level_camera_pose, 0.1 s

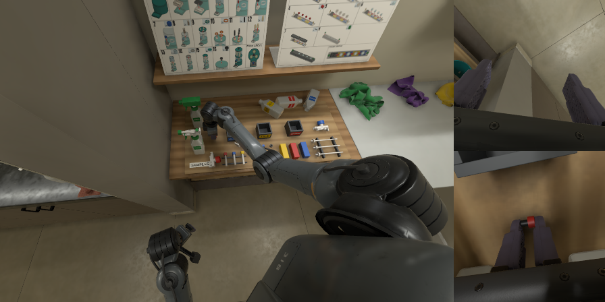R -75 800 476, 0 100 0, 10 0 -100, 16. L -173 737 -34, 0 100 0, -64 0 -77, 94. Base. Head -50 65. Camera 1675, 0 90 43, 100 0 0
R481700369500600500510500400016 L457684241500600500436500423094 B500500500 E500500

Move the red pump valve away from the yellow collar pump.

R481700369500600500510500400029
